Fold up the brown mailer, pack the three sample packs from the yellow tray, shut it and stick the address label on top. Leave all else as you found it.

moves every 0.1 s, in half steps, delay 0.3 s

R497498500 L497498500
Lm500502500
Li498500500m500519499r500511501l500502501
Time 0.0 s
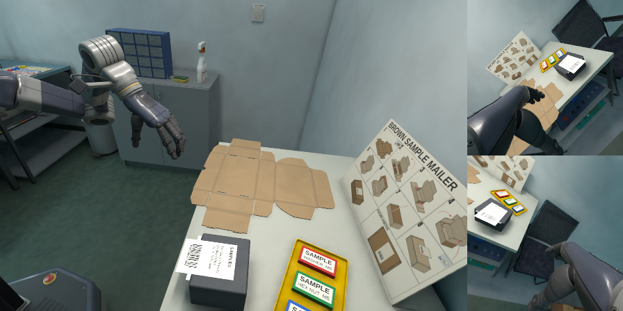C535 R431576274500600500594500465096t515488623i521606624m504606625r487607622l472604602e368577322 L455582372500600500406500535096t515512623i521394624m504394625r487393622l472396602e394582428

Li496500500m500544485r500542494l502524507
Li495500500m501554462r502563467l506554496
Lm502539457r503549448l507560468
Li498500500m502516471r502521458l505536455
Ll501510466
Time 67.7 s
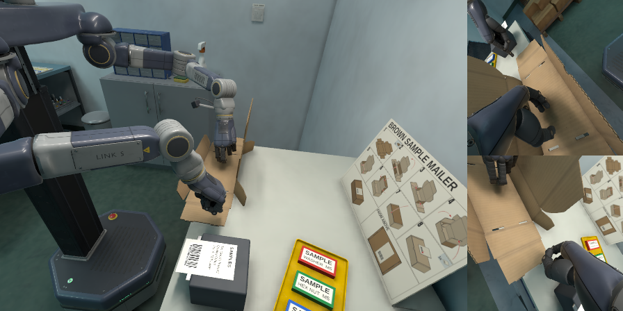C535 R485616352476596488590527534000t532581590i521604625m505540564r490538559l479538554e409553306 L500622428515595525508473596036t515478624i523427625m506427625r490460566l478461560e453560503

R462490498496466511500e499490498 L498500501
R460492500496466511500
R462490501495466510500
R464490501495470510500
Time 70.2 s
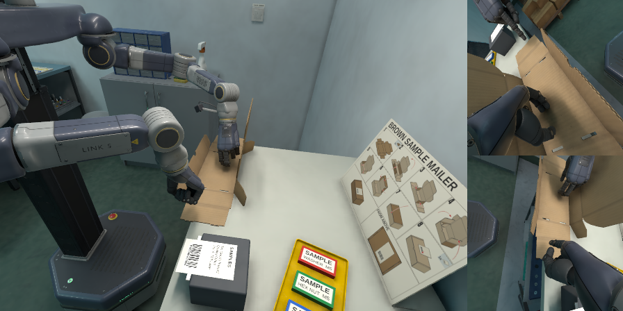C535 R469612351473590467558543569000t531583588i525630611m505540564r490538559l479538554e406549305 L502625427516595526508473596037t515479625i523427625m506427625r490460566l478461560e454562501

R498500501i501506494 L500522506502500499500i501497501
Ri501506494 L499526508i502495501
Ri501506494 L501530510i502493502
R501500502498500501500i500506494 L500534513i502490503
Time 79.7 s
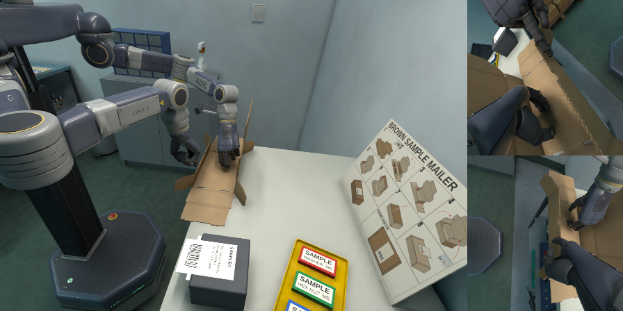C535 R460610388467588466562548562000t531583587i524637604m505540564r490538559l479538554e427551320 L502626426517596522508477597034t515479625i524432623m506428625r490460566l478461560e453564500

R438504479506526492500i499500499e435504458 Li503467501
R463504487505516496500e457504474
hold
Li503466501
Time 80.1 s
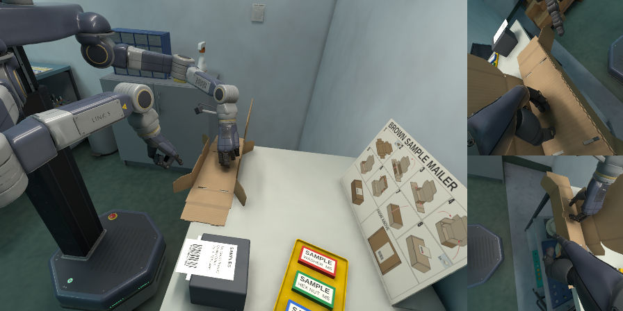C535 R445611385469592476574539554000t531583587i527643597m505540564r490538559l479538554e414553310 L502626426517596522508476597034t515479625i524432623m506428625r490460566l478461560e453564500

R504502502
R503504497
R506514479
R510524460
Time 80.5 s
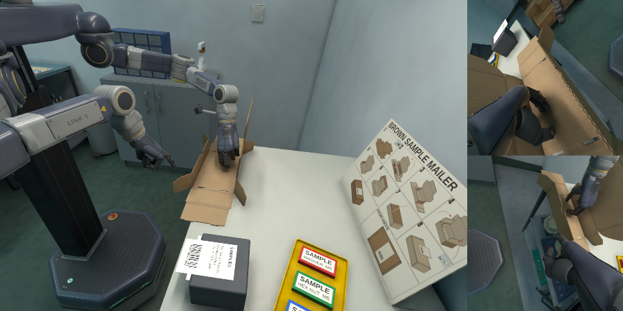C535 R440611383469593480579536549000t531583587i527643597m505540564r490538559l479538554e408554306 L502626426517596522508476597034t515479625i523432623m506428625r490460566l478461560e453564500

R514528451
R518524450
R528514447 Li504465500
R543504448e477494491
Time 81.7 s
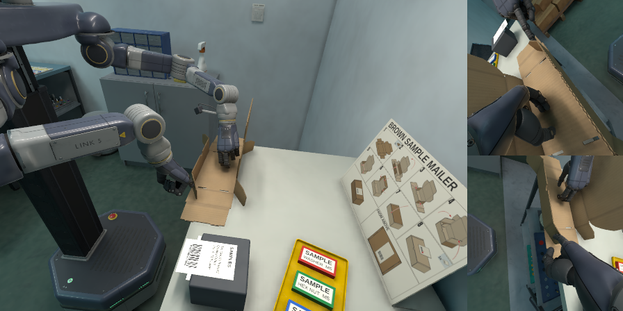C535 R461615363469591473569541560000t531583587i527643597m505540564r490538559l479538554e406554305 L502626426517596522508476597035t515479625i523432623m506427625r490460566l478461560e453564500

R509500563494468505500i502505493 Li503466501
R488502557494472502500i504505493
R484502534496484501500i505505493
Ri505505493
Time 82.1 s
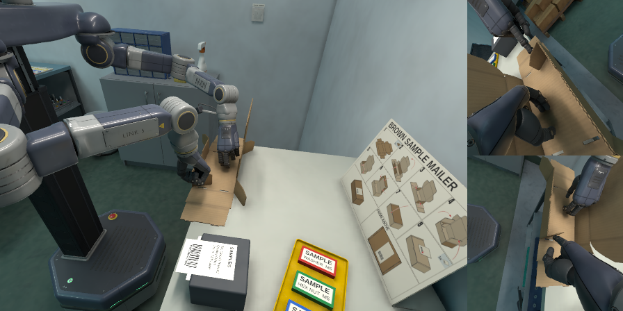C535 R472614371473589462551546572000t531583587i525643598m505540564r490538559l479538554e422552315 L502626426517596522508476597034t515479625i524432623m506427625r490460566l478461560e453564500

R501502502i504505493
Ri502504493
R503502500i499504493
Ri497504493 Lm500497502
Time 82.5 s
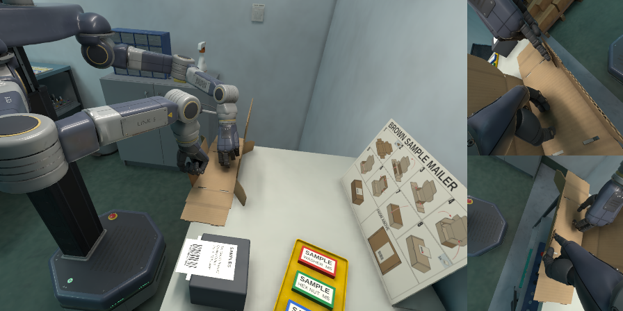C535 R469614379477587456541550576000t531583587i529646593m505540564r490538559l479538554e427552320 L502626426517596522508477597034t515479625i523432623m506427625r490460566l478461560e453564500

Ri496504493
Ri496503495 Li502466501
R504504499i498501497
R507506499i502499502
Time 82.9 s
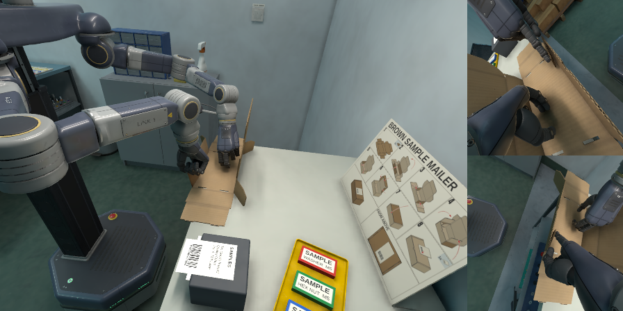C535 R469614379477587456541549576000t531583587i528650588m505540564r490538559l479538554e427552320 L502626426517596522508476597034t515479625i523432623m506427625r490460566l478461560e453564500

Ri505492511
Ri508487516
Ri508486515
Ri504486513
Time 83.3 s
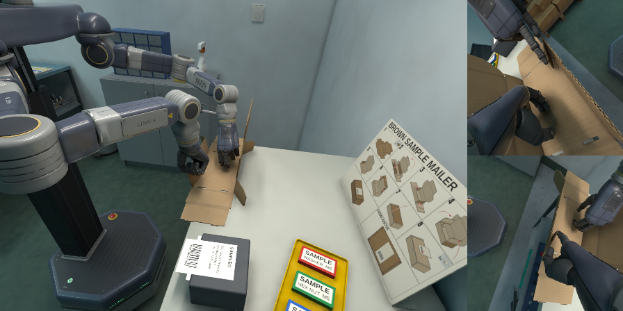C535 R470614379477587456541549577000t531583587i524651585m505540564r490538559l479538554e427552320 L502626426517596522508476597034t515479625i523432623m506427625r490460566l478461560e453564501

Ri499492508 Li503467501m501497502
Ri494500501
Ri490508493
Ri489514485
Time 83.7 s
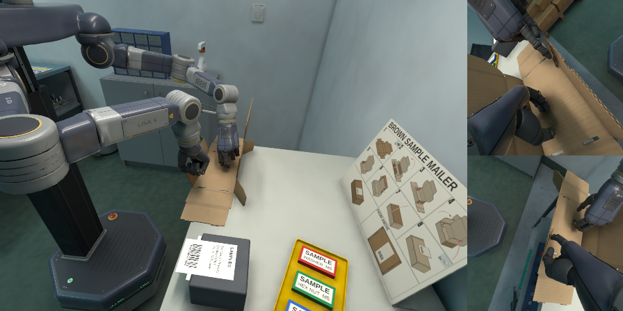C535 R470614379477587456541549577000t531583587i532636603m505540564r490538559l479538554e427552320 L502626426517596522508476597034t515479625i523432623m506427625r490460566l478461560e453564501

R508500485503500500500i492513484
R518496456504502499500i499509488
R527494433507504496500i507502497
R528496421509506495500i508497505e456502464
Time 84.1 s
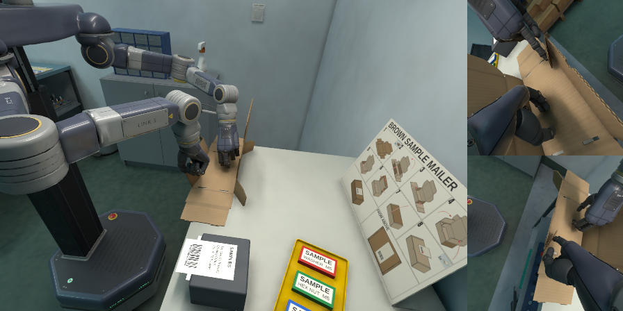C535 R470615379477587456541549577000t531583587i521642599m505540564r490538559l479538554e427552320 L502626426517596522508476597034t515479625i523432623m506427625r490460566l478461560e453564500

R527500417509506495500i506494508e456504467
R527504414510508494500e457512471
R531508416510510494500i501497503e458520475
R535512421510510494500e471518485
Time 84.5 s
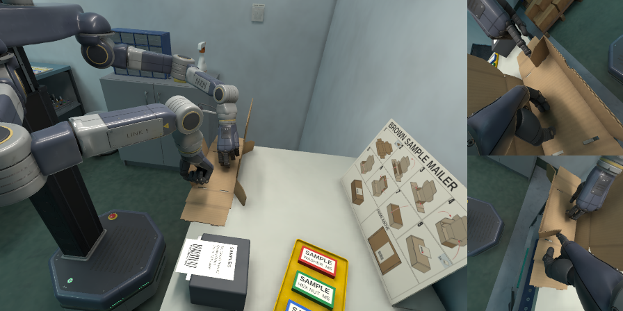C535 R474613367478590462545544578000t531583587i524649590m505540564r490538559l479538554e420553314 L502626426517596522508476597034t515479625i523432623m506427625r490460566l478461560e453564500

R548514436509510492500e492514496
R566514454508508494500 Lm501497503
R579514470506508495500
R586514484506506495500
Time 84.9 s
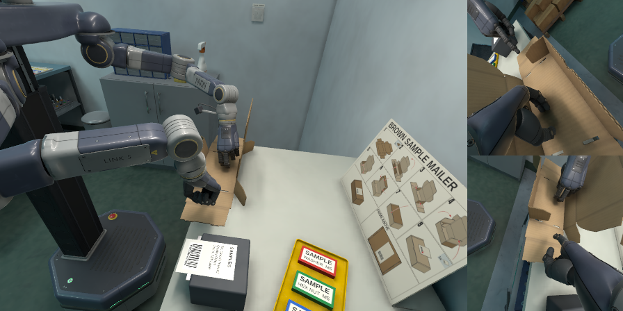C535 R481615348480594470552535578000t531583587i527643597m505540564r490538559l479538554e411556308 L502626426517596522508476597034t515479625i523432623m506427625r490460566l478461560e453564500

R587516500506504495500
R581520518505500496500e561504556
R561520535502494496500e554502551
R534516550500490497500e533500535 Lm501496503
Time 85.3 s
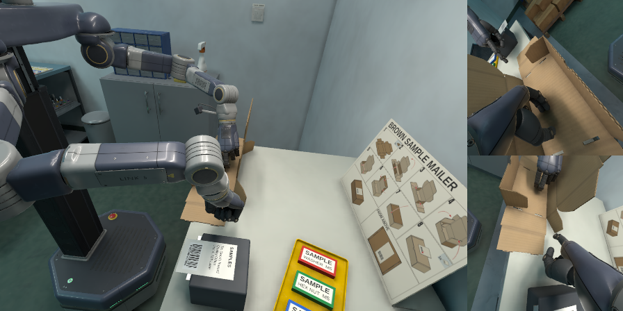C535 R496617341483596477558528576000t531583587i527643597m505540564r490538559l479538554e419560314 L502626426518596522508476597034t515479625i523432623m506428625r490460566l478461560e453564501

R502510546497492500500e505502509
R469500519496498501500e481502477
R446494501495504504500e465496459
R439492502492508506500 Li502467501
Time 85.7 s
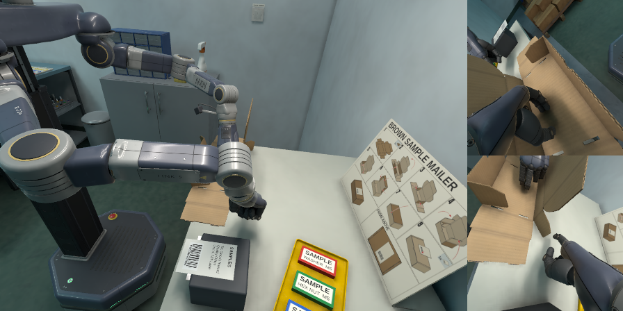C535 R509621348486597480556525579000t531583587i527643597m505540564r490538559l479538554e429560324 L502626426518596522508476597034t515479625i523432623m506428625r490460566l478461560e453564501

R439492515491508508500
R444490527491508508500i501499501
R449488536491508508500i502498503 Lm501495502
R454490544492512509500i502497505e498478494
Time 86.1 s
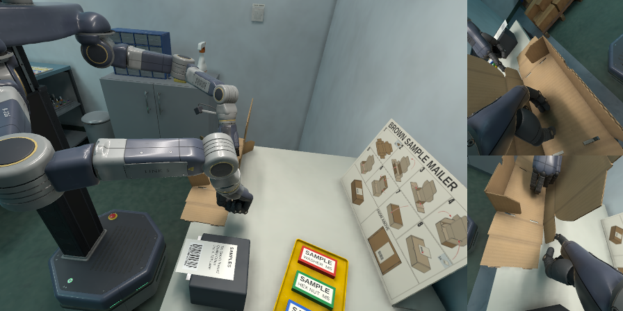C535 R499620350483595476557530577000t531583587i526643597m505540564r490538559l479538554e423560318 L502626426518596522508476597034t515479625i523432623m506428625r490460566l478461560e453564501

R463492552494516508500e507480502
R474496559497516505500i502500500e511484507
R489498564500518503500i502503496
R506500566501520502500i502505493 Lm500495503
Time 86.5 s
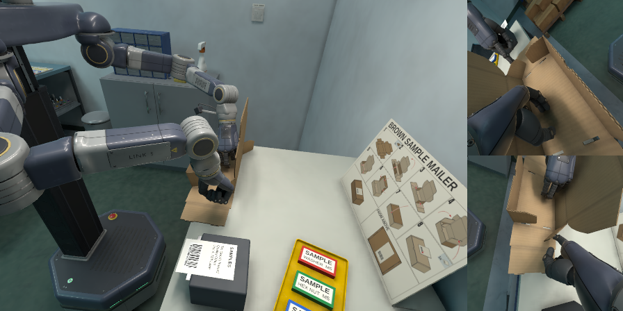C535 R486617357476593471561538570000t531583587i527642599m505540564r490538559l479538554e419556314 L502626426518596522508476597034t515479625i523432623m506428625r490460566l478461560e453564501

R523502562500520500500i501505493
R540504553500518500500i500505492
R540504537500514500500i500505493
R523504517i499504495
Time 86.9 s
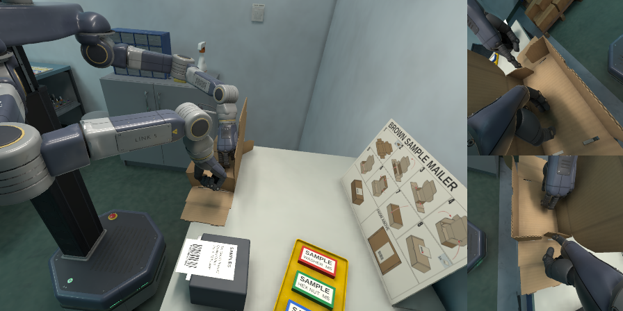C535 R483616371470592473569540560000t531583587i527642599m505540564r490538559l479538554e424554317 L502626426518596522508476597034t515479625i523432623m506428625r490460566l478461560e453564500

Ri497499503
Ri496495507 Lm501494503
R490502488i496495507
R462500467503502497500i498494508e461492457
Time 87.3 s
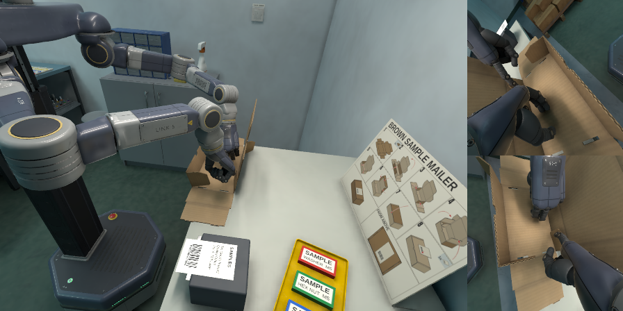C535 R489616379467591476575540553000t531583587i528647592m505540564r490538559l479538554e430554324 L502626426518596522508477597034t515479625i523432623m506428625r490460566l478461560e453564500

R445498447505500496500i500496505
R448494436506496495500i502500500
R472492432506492492500i502503496
R499488425509488489500i502504495
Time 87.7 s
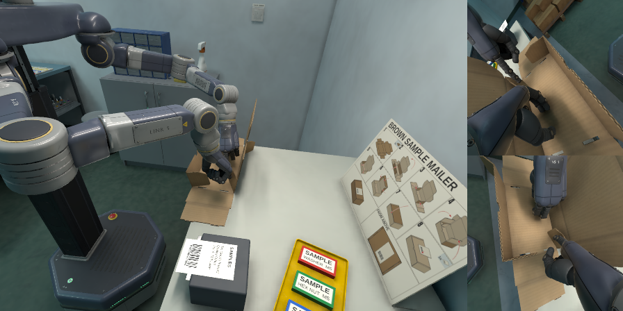C535 R485616376469592477575539553000t531583587i524641600m505540564r490538559l479538554e426554320 L502626426517596522508477597034t515479625i523432623m506428625r490460566l478461560e453564501

R520486418511486488500e446512470
R536484412512484487500e456514479
R533486427511484488500e473518489 Lm502494503
R519494463e489510496 Li503467501
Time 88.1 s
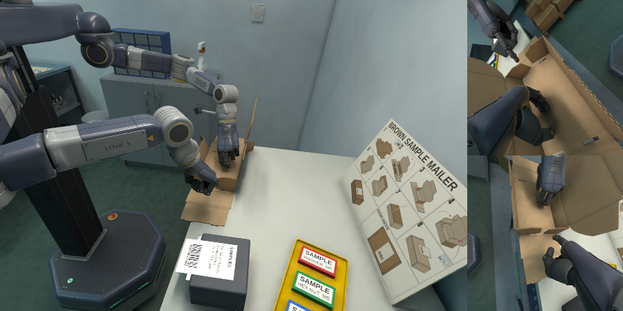C535 R478614361476595481575531559000t531583587i526642599m505540564r490538559l479538554e411556308 L502626426518596522508476597034t515479625i523432623m506428625r490460566l478461560e453564501

R506502492502498499500e496502498
hold
hold
R546496492503494497500
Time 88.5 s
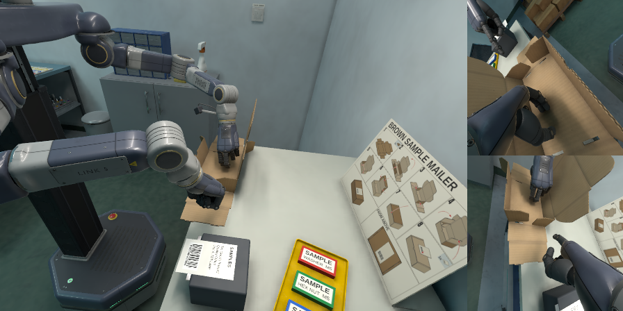C535 R484611347486598486571520568000t531583587i527643597m505540564r490538559l479538554e405559305 L502626426518596522508476597034t515479625i523432623m506428625r490460566l478461560e453564501

R589490485508488494500
R605490484509486492500e573500543 Li502467501m501494502
R601492486508486491500e571494547
R587492500506488492500
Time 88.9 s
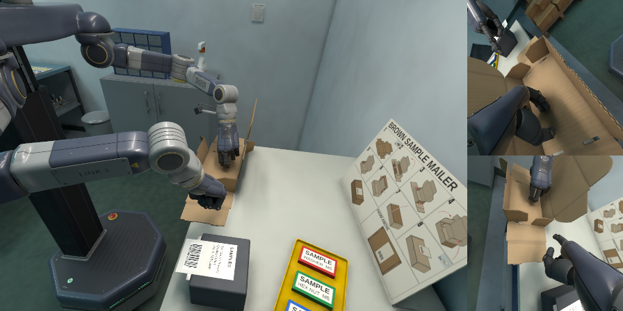C535 R487610346487598487569518570000t531583587i527643597m505540564r490538559l479538554e407559306 L502626426518596522508476597034t515479625i523432623m507427625r490460566l478461560e453564501

R568494518503492495500
R546496545502496496500
R522498560
R488490547
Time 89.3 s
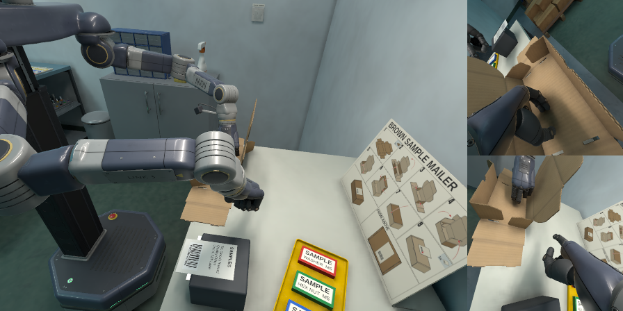C535 R508608344494600493563510577000t531583587i527643597m505540564r490538559l479538554e422559317 L502626426517596522508476597034t515479625i523432623m507427625r490460566l478461560e453564501

R460478524e467488465
R447474508
R447478508
R451486510 Lm500494503
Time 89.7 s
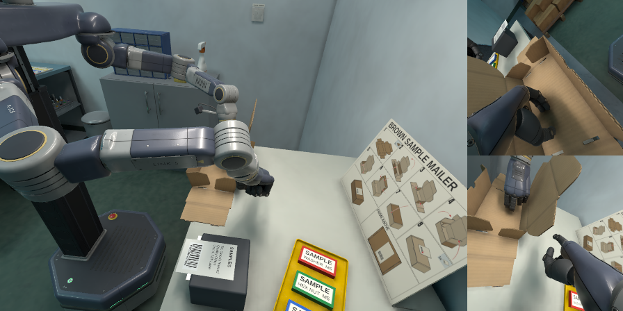C535 R513606355495600493561508579000t531583587i527643597m505540564r490538559l479538554e427559321 L502626426517596522508477597034t515479625i523432623m507427625r490460566l478461560e453564500

R456490503
R474496475 Li502466501
R489502447e476498484
R480508449500502503500
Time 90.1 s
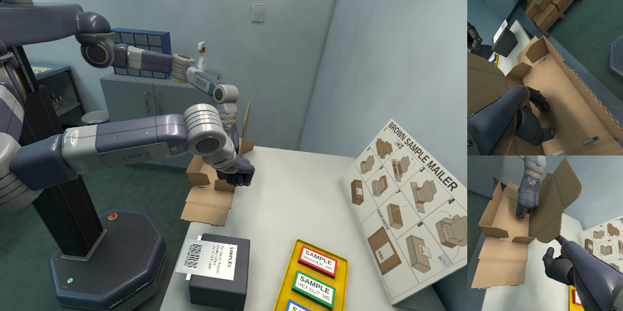C535 R501601357496600493562508578000t531583587i527643597m505540564r490538559l479538554e418557313 L502626426517596522508476597034t515479625i523432623m506427625r490460566l478461560e453564500

R461512470498504504500 Lm501494502
R439518499497508505500
R422520519495510507500e444502474
R414520528492512506500e440498475
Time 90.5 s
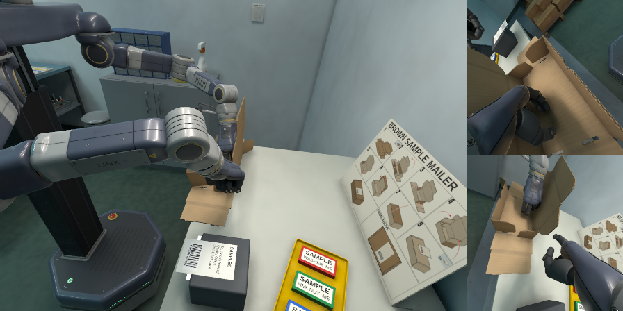C535 R495601348496600493562508578000t531583587i527643597m505540564r490538559l479538554e411557308 L502626426517596522508476597035t515479625i523432623m506427625r490460566l478461560e453564501

R414520531492512506500e443498480
R418522536495510507500e449494483
R423524539495510507500 Li503466500
R434526546495510507500
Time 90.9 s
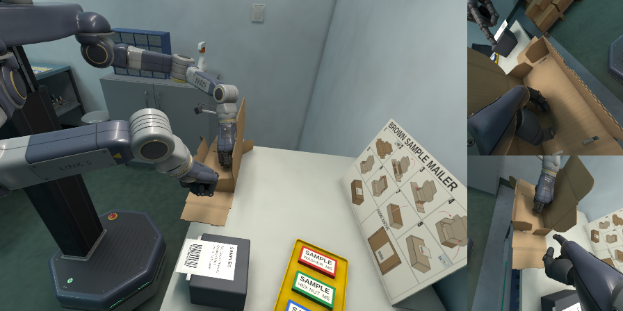C535 R478604351491599489567514573000t531583587i527643597m505540564r490538559l479538554e398558303 L502626426517596522508476597035t515479625i523432623m506427625r490460566l478461560e453564501

R445530552497508505500
R458534562497506505500
R466538571498504504500 Lm501495502
R472540576498504504500e547510515
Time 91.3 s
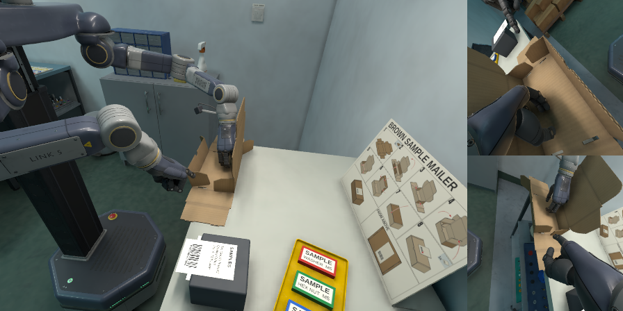C535 R460609359487598486572519566000t531583587i527643597m505540564r490538559l479538554e390558300 L502626426517596522508476597035t515479625i523431623m506427625r490460566l478461560e453564501

R481536571498504504500
R509520542
R536502509
R550494491
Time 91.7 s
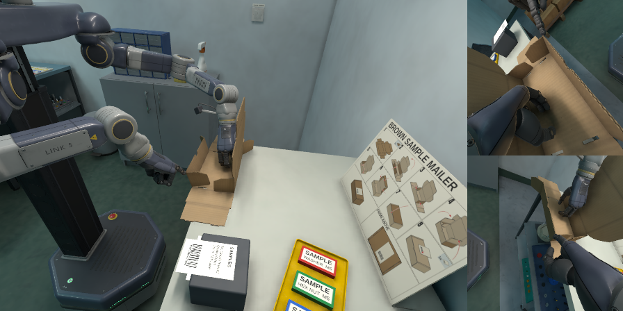C535 R451617374483597485574522563000t531583587i527643597m505540564r490538559l479538554e395560302 L502626426518596522508476597035t515479625i523431623m506427625r490460566l478461560e453564501

R545494488
R505502475505500496500i499501499
R464512460509500489500i495503496e407512471 Li503467501
R446516452511500488500e378518470
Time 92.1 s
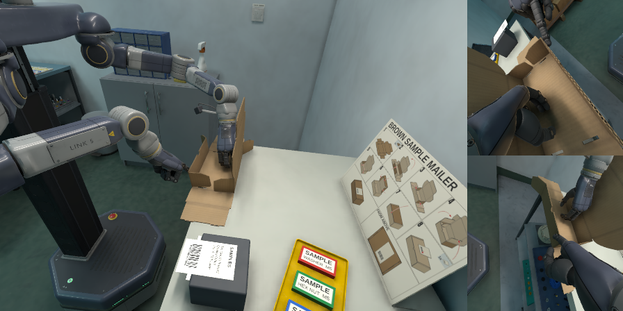C535 R456618378482597485575523562000t531583587i528643598m505540564r490538559l479538554e403561305 L502626426518596522508476597035t515479625i523431623m506427625r490460566l478461560e453564501

R449518446511500488500i499500499e369520482
R463522437512498487500i501499501e364518495 Lm501496502
R475524430512498487500i502499501
R479526423511498488500
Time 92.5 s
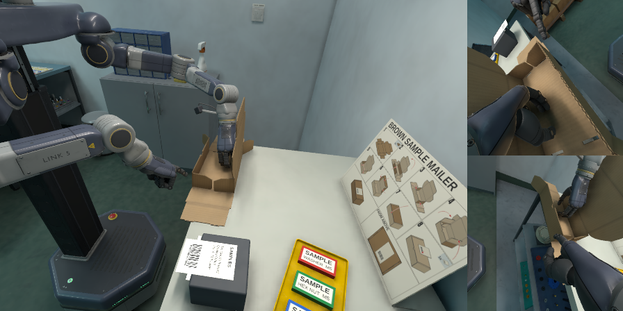C535 R451620371488599490575516564000t531583587i525644595m505540564r490538559l479538554e387564300 L502626426517596522508476597035t515479625i523431623m506427625r490460566l478461560e453564501

R485524426511496488500i501500501
R492516454506496492500
R500508484
hold
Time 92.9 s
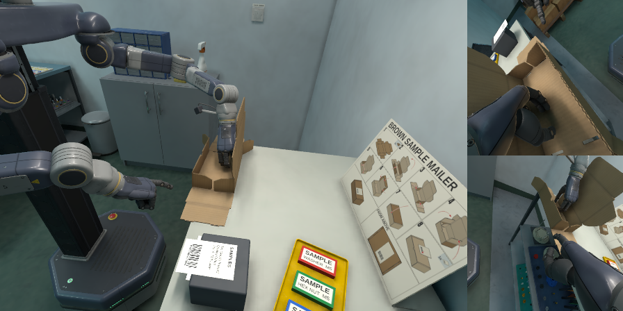C535 R444625356499600499575502566000t531583587i527643596m505540564r490538559l479538554e359567301 L502626426518596522508476597035t515479625i523431623m506427625r490460566l478461560e453564501

hold
hold
hold
R510532497506502492500
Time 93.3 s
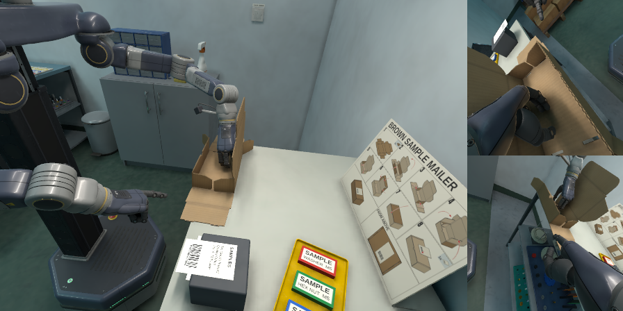C535 R442626350503600502574497567000t531583587i527644597m505540564r490538559l479538554e352569304 L502626426518596522508476597035t515479625i523431623m506427625r490460566l478461560e453564500

R516564491514504486500
R521574488517504483500e472568542
R524568488514504483500e486552533
R532554488511504485500e506534516
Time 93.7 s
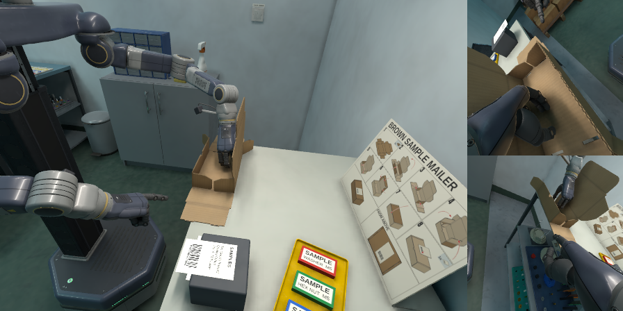C535 R443631350506600505575492566000t531583587i527644597m505540564r490538559l479538554e351572305 L502626426518596522508476597035t515479625i523431623m506427625r490460566l478461560e453564500

R543538489508502491500e525528505
R553520489e543520498 Lm501497502
R558502488e549508490
R542472493500496500500e535490483
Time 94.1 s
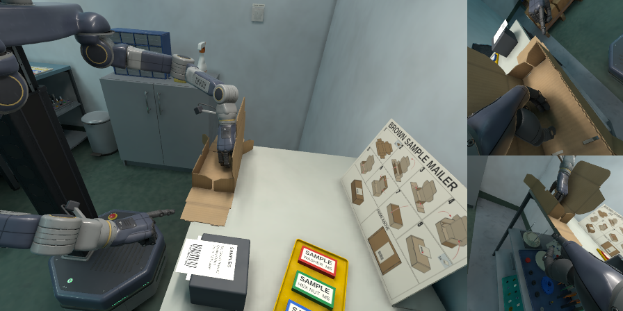C535 R449644347518597515574477563000t531583587i527644597m505540564r490538559l479538554e348584312 L502626426518596522508476597035t515479625i523431623m506427625r490460566l478461560e453564500

R523444496500492497500e519476479
R521434503503484495500i499501498e520480483
R530438511508476494500i499503495e535502494
R541444518511474491500i499504493
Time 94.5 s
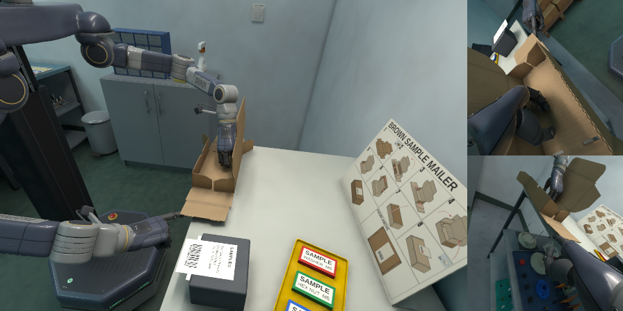C535 R458641346519597516573475564000t531583587i527643598m505540564r490538559l479538554e357585310 L502626426518596522508476597034t515479625i523432623m506428625r490460566l478461560e453563500

R548452525511474491500
R551460533510474494500i500503497
R551466538510474494500i501499503 Lm501496501
R552474545510474494500i501495507
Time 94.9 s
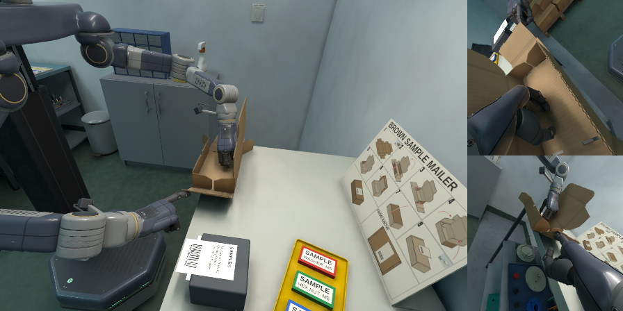C535 R465627349521594525559467574000t531583587i526644594m505540564r490538559l479538554e365584308 L502626426518596522508476597034t515479625i523432623m506427625r490460566l478461560e453563500

R550480550512476495500i502495507e577498508 Li503466500
R550488552512478495500i501495506e576498512
R547492552509480495500i500499502e572500517
R530498535506486498500i498503497
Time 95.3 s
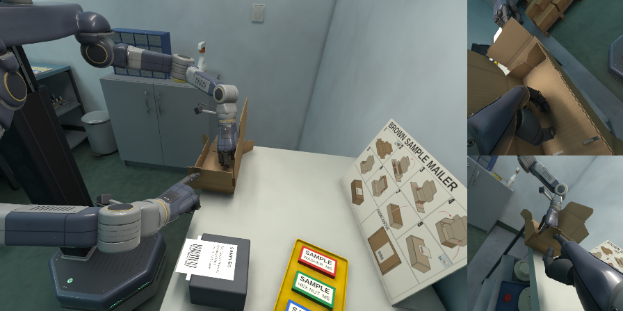C535 R476620358519591537541458581000t531583587i527642599m505540564r490538559l479538554e381585308 L502626426517596522508476597034t515479625i523432623m507427625r490460566l478461560e453563500

Ri497506493
Ri496506493 Li503466501
Ri497505493 Lm500496502
R503502500i500505493
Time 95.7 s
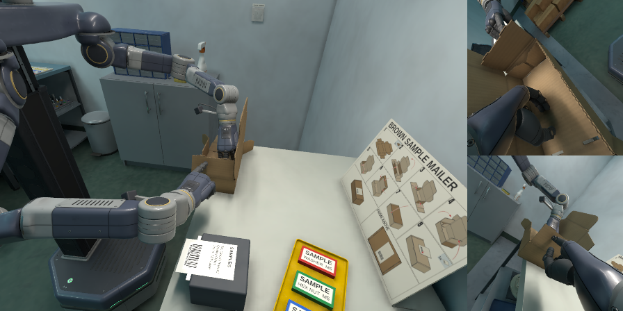C535 R483618367516588545529452583000t531583587i527641600m505540564r490538559l479538554e395584311 L502626426517596522508476597035t515479625i523432623m507427625r490460566l478461560e453564500

Ri503505493 Li503467501
R506492510503498500500t494469528i502481519m500501531r500503507l500501505
R512468532507494499500t484437537i499447533m501533561
R517454548510492497500 Lm500496503
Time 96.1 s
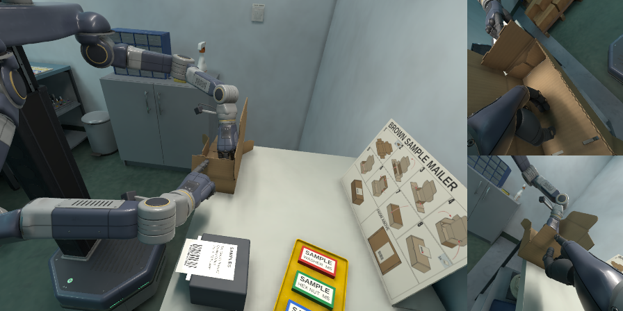C535 R483618367517588545530452583000t531583587i524646594m505540564r490538559l479538554e395584311 L502626426517596522508476597035t515479625i523432623m506427625r490460566l478461560e453564500

R517452551513490494500i499468510
R516466544519492494500t496484501i500483501e524506513 Li504468502
R513490534525496495500t499494500i500487500m500502501
R509512526530498493500i500487500
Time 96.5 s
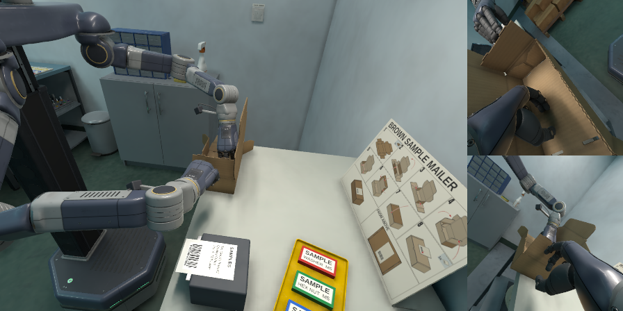C535 R485610374516585551525447581041t517526624i524597625m506568623r490540566l479539559e398584312 L502626426517596522508476597034t515479625i523432623m506427625r490460566l478461560e453564500

R508528525532498491500t500495500i500498500m500499500
R509534526522500495500t501513498i499492500m500492498r500500499l500501499 Li504467501
R509528532498500501500t502531492i499485498m500485495r500500497l501500497
R509522532478500505500t504542484i498477495m499481492l501500497e513480491 Li504466501
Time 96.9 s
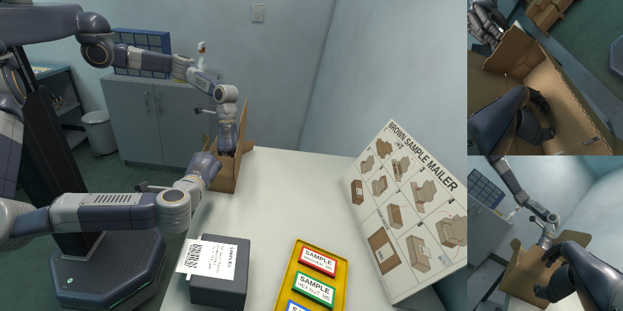C535 R486608382518572567519430569043t515517624i524578625m506573625r490541566l479539559e401589317 L502626426518596522508476597034t515479625i523432623m506428626r490460566l478461560e453564500

R508516528465500508500t499490502i501499500m500508502r500500502l500500501e520460478
R507514520462500511500t498474507i501507502r500500502l500500502e523452475 Lm500495502
R506512516462500511500i502512503r500500502e527446477
R506520513459500511500t498470508i500504501l500500501 Li504466500
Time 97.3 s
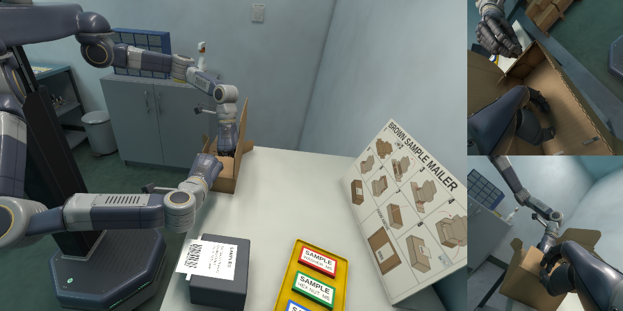C535 R488612388517574565519433572000t518550615i522564623m506556619r490540563l479539557e403592320 L502626426518596522508476597034t515479625i523432624m506428626r490460566l478461560e453564500

R505526512459500511500t498467508 Li504466500
R506532510459500511500t497463507i500499500
R505538509459500511500t497460506 Li505465500
R505542509461500512500t497457505i500499500e545440509 Lm501496501
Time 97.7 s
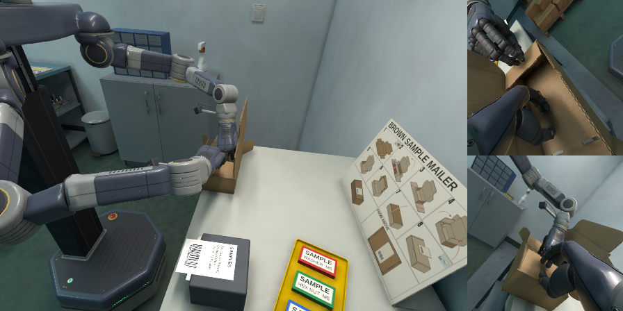C535 R488611390512590542523456587017t517541618i524574626m506572625r490540566l479539559e409580315 L502626426518596522508476597035t515479625i523432624m506427626r490460566l478461560e453564500

R504546505459500514500t498457505
R504550499458500512500t499457503
R503556495459498511500t499458502
R502560487461500512500t500458501 Lm500499501
